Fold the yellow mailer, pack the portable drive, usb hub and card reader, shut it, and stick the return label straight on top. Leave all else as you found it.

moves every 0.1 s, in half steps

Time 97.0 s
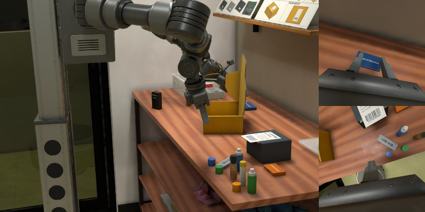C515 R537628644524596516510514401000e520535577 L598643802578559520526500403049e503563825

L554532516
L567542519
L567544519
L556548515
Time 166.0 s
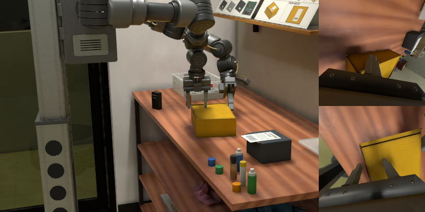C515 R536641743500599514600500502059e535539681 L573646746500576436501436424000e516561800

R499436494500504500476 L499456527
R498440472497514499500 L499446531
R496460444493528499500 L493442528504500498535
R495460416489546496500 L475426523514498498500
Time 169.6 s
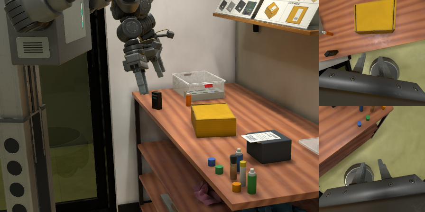C515 R482600640520593470480474405035e482494620 L498600719530593519480526405035e506497745

R502500504 B462502451
L504502503 B473501465
R507502501 B485501483
hold
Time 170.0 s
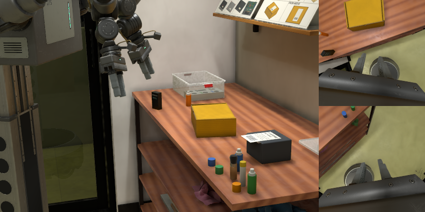C515 R466600635518593469472474408035e461494614 L489599712532593516472526407035e499497735

R511502504 L508504503
hold
hold
hold
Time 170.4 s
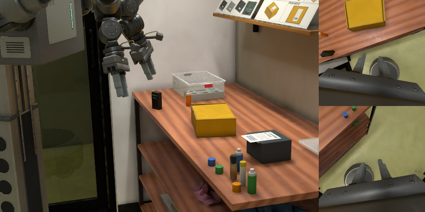C515 R468600636518593468472474408035e462494614 L491600713532593516472525407035e499497735

hold
hold
hold
L529510502495494494500e496492500
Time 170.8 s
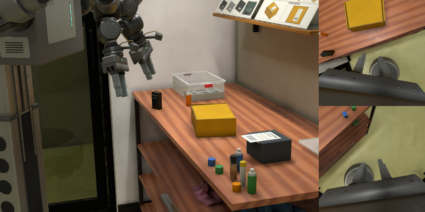C515 R468600635518593468472474408035e461494614 L491600712532593516472525407035e499497735

L559518499486486485500e502500510
L590524488475478474500e512516521
L611528476464472466500
L622524462453470461500
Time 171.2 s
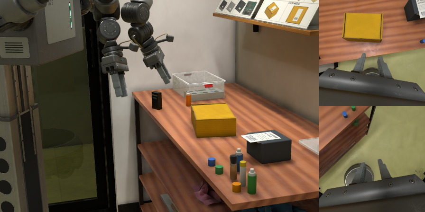C515 R467600635518593468472474408035e461494614 L510605709548588505492510401035e501500739

L621518447444470460500e530568541
L612510433436470464500e526568541
L604504424433470466500e523578535
L596498417429470467500e519582531
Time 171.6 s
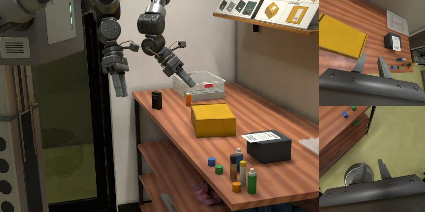C515 R468600635518593468472474408035e461494614 L533607696569570483511467406035e506513746

L589496411427470473500e516582524
L582494408426470475500e508572503
L576490404425470478500e500560480
L567488395424470481500e490556451
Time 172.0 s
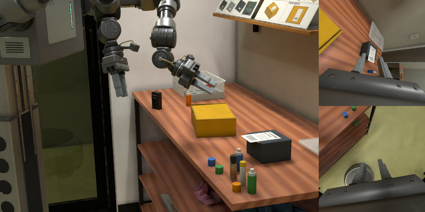C515 R468600636518593468472474408035e461494614 L550606677585545471519424438035e507528747

L562486389423468483500e481560427
L550486381423470483500
L537486383427474481500
L516492397447482485500
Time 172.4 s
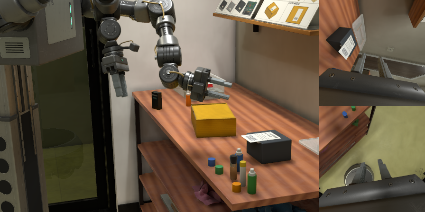C515 R468600635518593468472474408035e461494614 L560604654595519473516402487035e502541729

L497496419470490492500
L491498453487494495500
L494498483495498498500
hold
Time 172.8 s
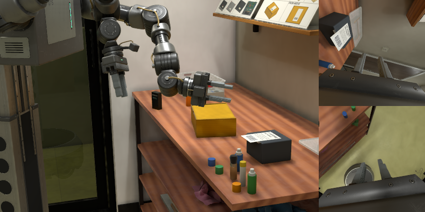C515 R467600635518593468472474408035e461494614 L559603646596514476513401497035e497548720

hold
hold
hold
hold
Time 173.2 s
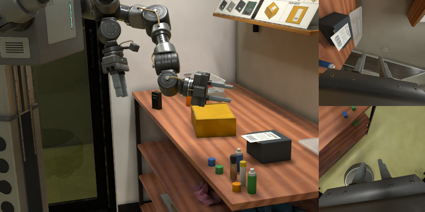C515 R468600635518593468472474408035e461494614 L559603646596514475513401497035e497548720

L500500500
hold
hold
hold
R500504500 L500504500
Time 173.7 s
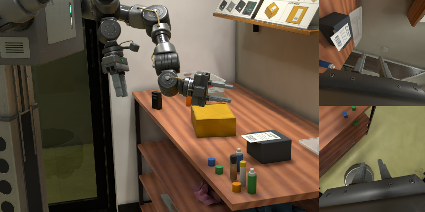C515 R468600635518593468472474408035e461494614 L559603646596514475513401497035e497548720

R500514500e500514500 L500514500e499512498
R500530500e500530500 L500530500e500528500
R500546500e503546501 L500546500e499542498
R500554500e505552502 L500554500e496548497
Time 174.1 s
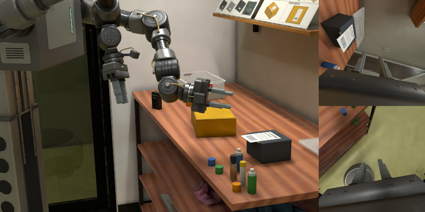C515 R468607635518593468472474408035e462500614 L559611646596514475513401497035e497553719

R500550500e503550501 L500550500e498546496
R500544500e500544500 L500544500e500544500
R498540501e497542499 L500538500e501542502
R498542501e500544500 L498542501e501544502
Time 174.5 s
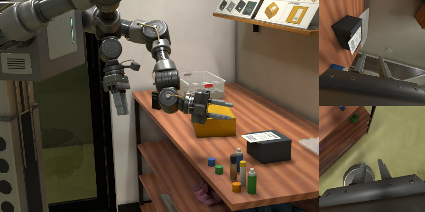C515 R468617635518593468472474408035e462510614 L559620646596514475513401497035e496563719

R500542500e500542500 L500542500e500542500
R500540500e500540500 L500542500e500540500
R500536500e497536499 L500534500e503536501
R498524501e495526498 L498522501e504528505
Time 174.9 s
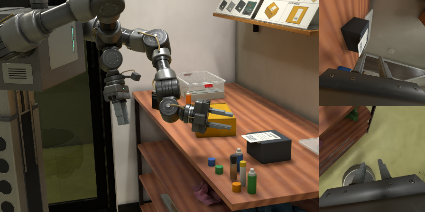C515 R468625635518593468472474408035e462518614 L559628646596514475513401497035e496571719

L500508500
hold
hold
R500502500
hold
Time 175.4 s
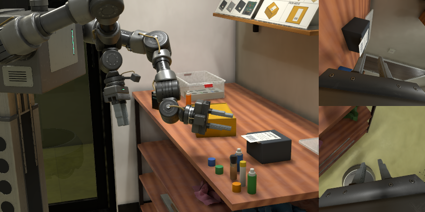C515 R468625635518593468472474408035e462519614 L559628646596514475513401497035e497573719

L500508500
L502524499
L509542496
L519556493
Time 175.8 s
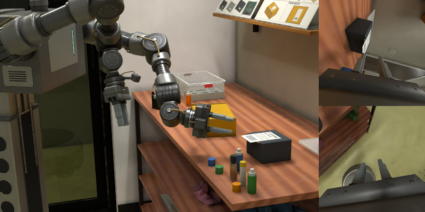C515 R468625635518593468472474408035e462519614 L560633646596514475513401497035e495576717

L531554490
L539538488
L541516487e475538485
L535506490501502502500e484530490
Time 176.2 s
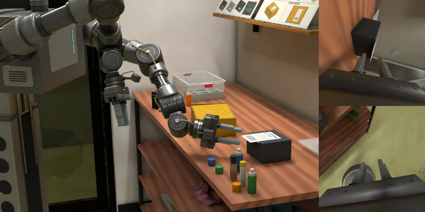C515 R468625635518593468472474408035e462519614 L568641644596514475513401497035e489585712

L524504495e490522494
L513500498
L504500498
hold
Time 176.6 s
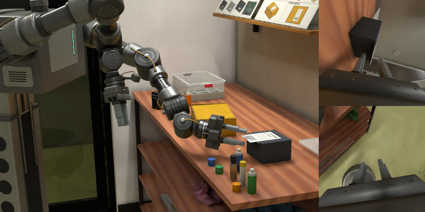C515 R468625635518593468472474408035e461519614 L571641643596514475514401496035e488588712

L500500500500500500465
L498500501
hold
hold
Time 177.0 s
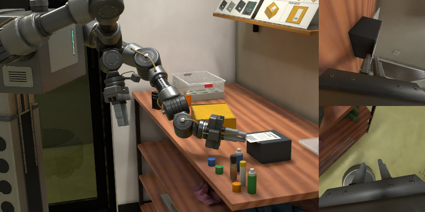C515 R468625635518593468472474408035e461519614 L571641643596514475514401496002e488588712

hold
L500504500500500500500
hold
hold
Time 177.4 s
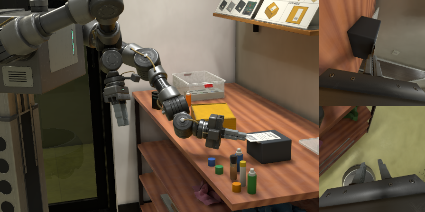C515 R467625635518593468472474408035e461519614 L571641643596513475513401497001e487588711

hold
hold
R504504476500500500465 L500492500
R512506450502500499500 L500476500e521480521
R514508422514500496500 L496456502
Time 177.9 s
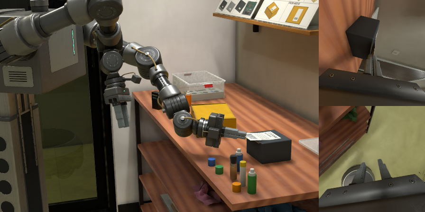C515 R469626631518593469472474407035e460520609 L571639643596514474513401497000e489586713

R512506408525498492500 L490444502
R502502402534498488500 L484438503
R494500403541498487500e341536301 L477444502
R478498411544500486500 L460444490502516504500
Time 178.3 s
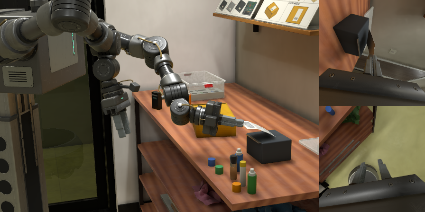C515 R470627612524597490472497404030e438526571 L568628643596514474514401496000e496577719

R464494415544502486500 L437440475503536507500
R445492417538502486500e279584379 L418444466506552508500
R435492423527500492500e305578424 L406462460507560510500e522412543
R435496433515500495500e346556460 L402480460505564511500e519448544
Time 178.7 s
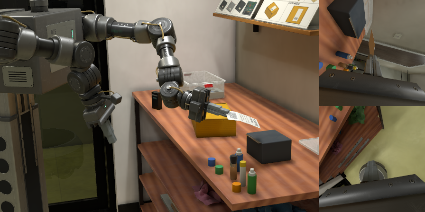C515 R460626595531594516473525407000e396540545 L553617637582521447517402488000e502559728

R450498451 L400492461499566507500e520486546
R470500474 L396502463494562501500e513524541
L395506466489556496500e508556536
L392508467488546494500e503576530
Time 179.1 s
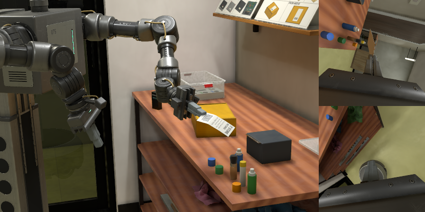C515 R453625588533593518473527408000e381545543 L532616629553521418513402484000e505561736

L391510470489538492500e496582529
L405508477492526493500e492576521
R500498500 L426506484496514495500e491560513
L456502492497506499500
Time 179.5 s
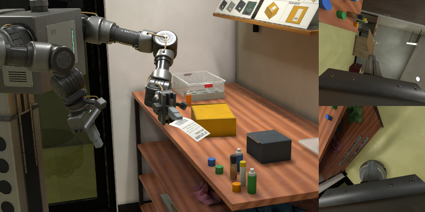C515 R453625588532593518473527408000e382545543 L513618624537515408506401487000e504576741

L480502496
hold
hold
hold
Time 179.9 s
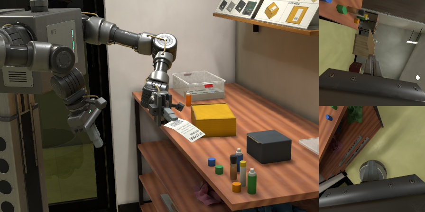C515 R453625588532593518473527408000e382545543 L510618623536514408506401487000e504578740

hold
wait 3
B500500502
B500500509
B501500521
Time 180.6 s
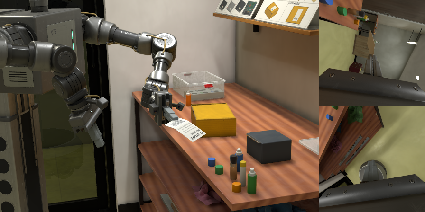C515 R455625589532593518474527407000e383545543 L511618625538514408506401487000e503578741

R504500503 L502500504 B503500535
B504500547
B504500556
L502500504 B504500565
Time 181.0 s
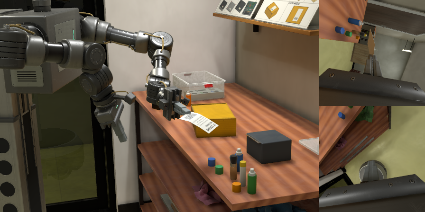C515 R473625601529593523488527405000e406545545 L524618645550514415508401488000e499578757

R501498502 B505500571
B505500576
B505501579
B505501581
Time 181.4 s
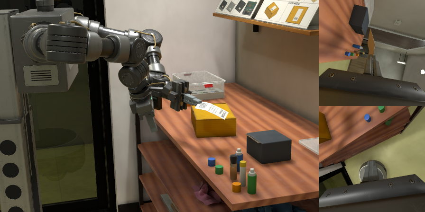C515 R496625624523593529509527404000e442544554 L535618678568514428510401490000e487577781

B505501579
B505501575
B504501568
B504501559
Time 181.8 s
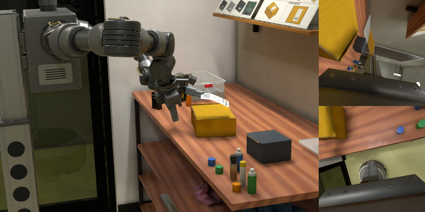C515 R512625650517593533529527408000e475544571 L540618711581514444512401492000e470577803

B503501550
R496500497 B502501539
B501501527
R498498496 L500498496 B500501514
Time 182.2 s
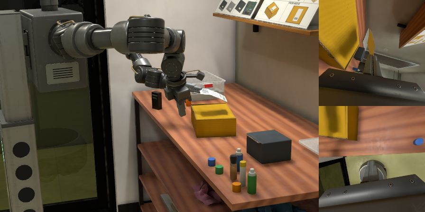C515 R518625663513593534538527411000e491544582 L539618727587514452512401494000e460577812

R500498496
L500500496
R499500498
hold
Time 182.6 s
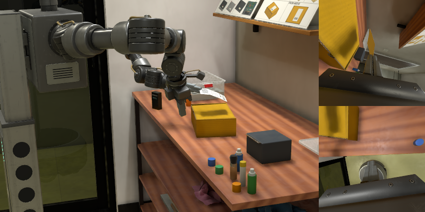C515 R518625663513593534538527412000e492545583 L539618726587514452512401494000e459578812

R499500503
hold
hold
R516500519500502500500 L500532504500498500500 B500500500
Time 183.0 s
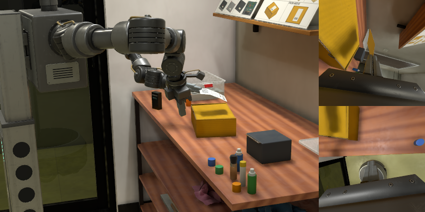C515 R518625663513593534538527412000e492545583 L539618727587514452512401494000e459578813

R534498544499506503500 L499560512
R555498569497510504500 L499554512500498500500
R569498585497512504500
R574498591498514505500e570472606
